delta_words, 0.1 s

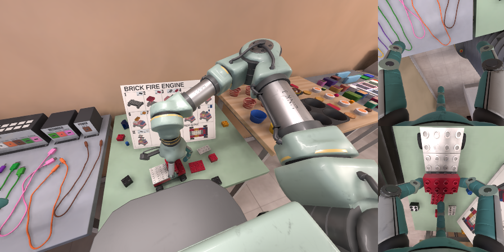R -50 447 242, 2 100 1, 8 -2 100, 67, tips 0 -43 145, 38 23 146, -33 19 145. L -462 297 27, 0 100 0, 84 0 54, 142, tips 0 82 147, 71 -41 147, -71 -41 147. Base. Head -18 45. Camera 527, 0 71 71, 100 0 0

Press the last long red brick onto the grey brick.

R down 5 tipaway 0 close 15t500504499i496495499m501500499 L right 0 B500500500
